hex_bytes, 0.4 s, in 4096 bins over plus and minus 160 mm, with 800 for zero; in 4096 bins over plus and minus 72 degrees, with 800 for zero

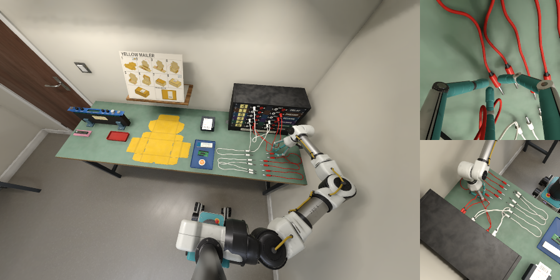R 508 996 481, -23 97 2, -85 -19 -49, 14, tips 0 -9 200, 19 11 200, -8 4 199. Base. Camera 1858, -1 86 51, 100 1 0

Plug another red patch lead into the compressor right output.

84C7819178067FE81CEC8800800800800800800800800800800800800
